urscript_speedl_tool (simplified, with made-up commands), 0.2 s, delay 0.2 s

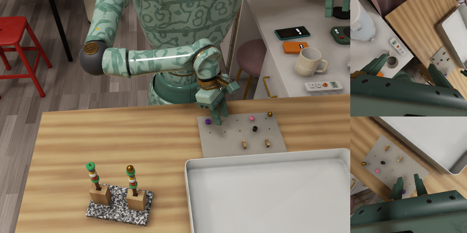R 139 748 617, 30 93 -22, -56 -1 -83, 30. L 529 594 939, 10 90 -42, -74 -22 -63, 110. Base. Camera 874, 0 77 64, 100 0 0

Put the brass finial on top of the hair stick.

right: speedl(in_tool([0.098, -0.196, 0.101, 0.18, 0.02, -0.41]), a=5)
right: rq_move(186)
left: speedl(in_tool([0.000, 0.000, 0.000, 0.00, 0.00, 0.00]), a=5)
left: rq_move(0)
set_base([0.000, 0.000, 0.00])
